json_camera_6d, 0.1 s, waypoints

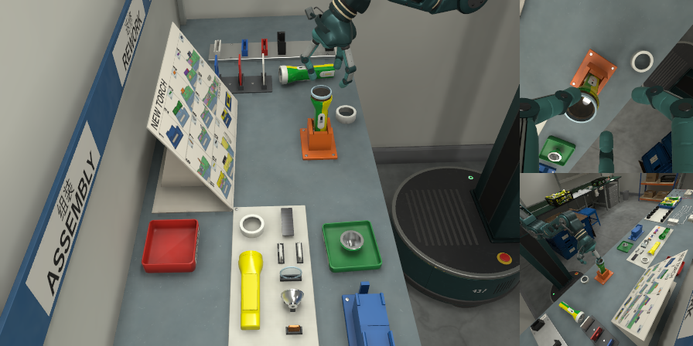R 172 -241 1171, 4 70 72, 100 -8 2, 69, tips 0 -43 152, 37 22 152, -37 21 152. Base. Camera 878, -3 -70 -72
{"arm": {"position": [0.172, -0.241, 1.171], "rotation": [-0.067, -0.714, 0.697, 0.997, -0.075, 0.019], "gripper": 0.069, "thumb": [0.000, -0.043, 0.152], "index": [0.037, 0.022, 0.152], "middle": [-0.037, 0.021, 0.152]}, "base": [0.000, 0.000, 0.000]}

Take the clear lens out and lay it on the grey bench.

{"arm": {"position": [0.148, -0.219, 1.150], "rotation": [-0.110, -0.708, 0.697, 0.993, -0.100, 0.055], "gripper": 0.069, "thumb": [0.000, -0.044, 0.152], "index": [0.038, 0.021, 0.152], "middle": [-0.037, 0.021, 0.152]}, "base": [0.000, 0.000, 0.000]}
